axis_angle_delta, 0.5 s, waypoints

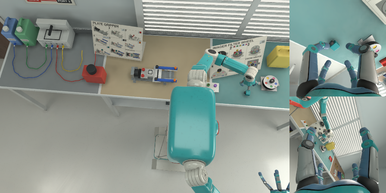R 420 -233 531, -10 99 -8, 92 12 36, 126, tips 0 -73 123, 72 0 123, 0 72 123, -72 0 123. L 454 411 121, 24 1 -97, 3 100 1, 58, tips 0 36 123, 36 0 123, 0 -36 123, -36 0 123. Base. Camera -154 -314 1814, -9 32 -94, 99 9 -6

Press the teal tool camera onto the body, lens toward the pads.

right position: -0.1 0.0 0.1; rotation: 0.05 -0.56 0.83 0.1
left position: 2.4 -2.2 -4.2; rotation: 0.05 0.90 -0.43 15.3; gripper: 5.8; thumb: 0.0 0.0 0.0; index: 0.0 0.0 0.0; middle: 0.0 0.0 0.0; ring: 0.0 0.0 0.0
base: 0.0 0.0 0.0
